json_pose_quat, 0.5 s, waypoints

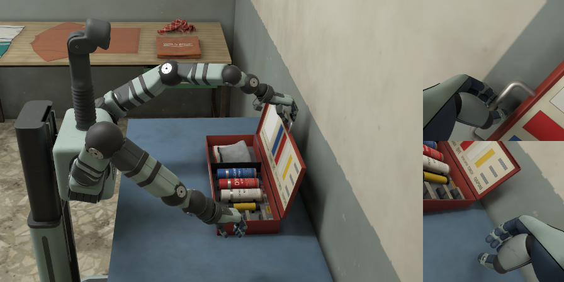R 490 -310 154, 16 7 -99, 93 33 17, 19, tips 12 23 104, 18 55 105, 4 55 106, -11 55 102. L 741 118 293, 34 -1 -94, -94 0 -34, 9, tips 13 -28 104, 18 -51 105, 3 -49 105, -11 -48 103. Base. Camera 316 -1406 1132, 8 85 -52, 100 -8 3
{"right": {"position": [0.490, -0.310, 0.154], "rotation": [0.045, 0.572, 0.815, 0.074], "gripper": 0.019, "thumb": [0.012, 0.023, 0.104], "index": [0.018, 0.055, 0.105], "middle": [0.004, 0.055, 0.106], "ring": [-0.011, 0.055, 0.102]}, "left": {"position": [0.741, 0.118, 0.293], "rotation": [0.120, -0.696, 0.697, -0.126], "gripper": 0.009, "thumb": [0.013, -0.028, 0.104], "index": [0.018, -0.051, 0.105], "middle": [0.003, -0.049, 0.105], "ring": [-0.011, -0.048, 0.103]}, "base": [0.000, 0.000, 0.000]}

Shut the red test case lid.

{"right": {"rotation": [0.045, 0.577, 0.813, 0.069], "index": [0.017, 0.055, 0.105], "middle": [0.003, 0.056, 0.106]}, "left": {"position": [0.742, 0.118, 0.292], "rotation": [0.120, -0.694, 0.700, -0.123], "gripper": 0.000, "thumb": [0.013, -0.035, 0.104], "index": [0.018, -0.044, 0.105], "middle": [0.003, -0.042, 0.105], "ring": [-0.011, -0.042, 0.103]}}
